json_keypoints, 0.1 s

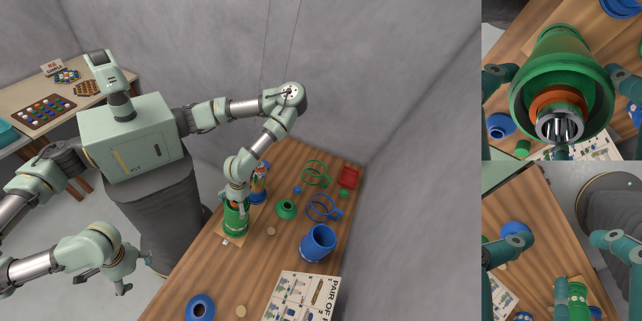R 401 -150 296, 0 0 -100, -88 48 0, 68, tips 0 -42 147, 36 21 147, -36 21 147. L 331 251 231, 0 2 -100, -29 96 1, 98, tips 0 57 147, 49 -28 147, -50 -28 147. Base. Camera 684 22 1025, -53 35 -78, 51 86 4
{"right": {"points": [401.0, -149.5, 416.0, 439.0, -170.6, 295.8, 362.1, -128.9, 296.1], "thumb": [0.0, -41.6, 146.5], "index": [36.4, 20.8, 147.0], "middle": [-36.4, 20.5, 146.6]}, "left": {"points": [330.9, 249.0, 351.1, 314.1, 307.1, 232.0, 348.2, 194.6, 230.3], "thumb": [0.0, 56.6, 146.8], "index": [49.1, -28.2, 146.7], "middle": [-49.6, -28.5, 146.8]}, "base": [0.0, 0.0, 0.000]}

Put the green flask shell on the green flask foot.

{"right": {"points": [401.0, -149.3, 415.9, 439.1, -170.7, 295.8, 362.1, -128.9, 295.9], "index": [36.6, 21.0, 147.0], "middle": [-37.0, 20.9, 146.6]}, "left": {"points": [330.2, 249.4, 348.0, 315.6, 299.1, 228.1, 345.5, 200.6, 227.8], "thumb": [0.0, 28.6, 142.8], "index": [3.2, -8.0, 133.7], "middle": [-3.6, -9.5, 133.8]}, "base": [0.1, -0.1, 0.000]}
